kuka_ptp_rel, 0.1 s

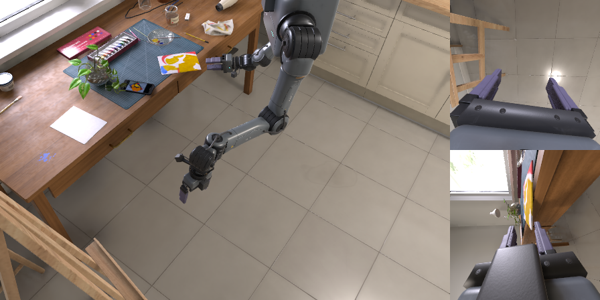R joints -42 12 -3 89 21 34 99, 286 -354 26, 99 -13 -10, -12 -19 -97, 40. L joints 4 -1 31 101 21 -98 76, 412 460 93, 16 -2 -99, -79 -60 -11, 94. Torso joints 486. Base. Camera 429 1268 1344, -10 -62 -78, -99 11 3

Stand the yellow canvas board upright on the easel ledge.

R: PTP_REL {A1 1.32, A2 -1.65, A3 1.27, A4 -3.08, A5 -0.39, A6 3.40, A7 3.01}
